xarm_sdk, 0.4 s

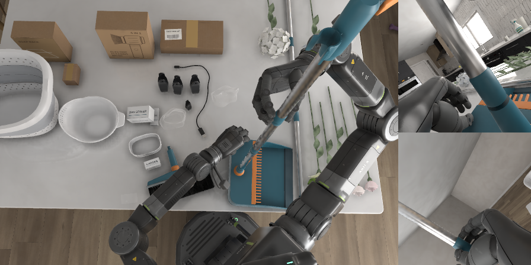R 243 -242 1597, -59 79 18, 80 59 4, 15, tips 16 30 124, 21 60 125, 4 59 125, -13 59 122, -27 57 109. L 300 -322 1028, -11 -58 -81, 2 81 -58, 8, tips 15 -36 124, 21 -58 126, 3 -59 125, -13 -59 122, -27 -61 109. Camera 202 10 2171, 19 -20 -96, -70 -72 1
right.set_servo_cartesian([242.6, -242.4, 1596.8, 14.0, -79.5, -67.4])
right.set_gripper_position(130)
right.move_thumb(15.7, 30.1, 123.9)
right.move_index(21.4, 60.2, 125.2)
right.move_middle(4.2, 59.2, 125.2)
right.move_ring(-12.6, 58.9, 122.2)
right.move_little(-27.1, 57.3, 109.5)
left.set_servo_cartesian([299.7, -322.0, 1028.0, -144.3, -4.4, 175.5])
left.set_gripper_position(68)
left.move_thumb(14.8, -35.7, 124.2)
left.move_index(20.8, -58.1, 125.6)
left.move_middle(3.4, -58.7, 125.0)
left.move_ring(-12.5, -58.5, 121.9)
left.move_little(-27.4, -60.7, 109.3)

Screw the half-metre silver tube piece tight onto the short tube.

right.set_servo_cartesian([241.7, -244.0, 1596.0, 12.6, -79.7, -84.4])
right.set_gripper_position(4)
right.move_thumb(15.9, 54.0, 114.9)
right.move_index(20.1, 47.4, 120.7)
right.move_middle(4.4, 52.4, 122.2)
right.move_ring(-11.9, 53.3, 120.2)
left.set_servo_cartesian([300.5, -321.9, 1023.2, -144.6, -4.3, 175.6])
left.set_gripper_position(154)
left.move_thumb(11.2, -26.7, 125.9)
left.move_index(21.5, -58.2, 125.1)
left.move_middle(3.4, -59.2, 125.1)
left.move_ring(-12.6, -58.4, 121.9)
left.move_little(-27.4, -61.1, 109.3)
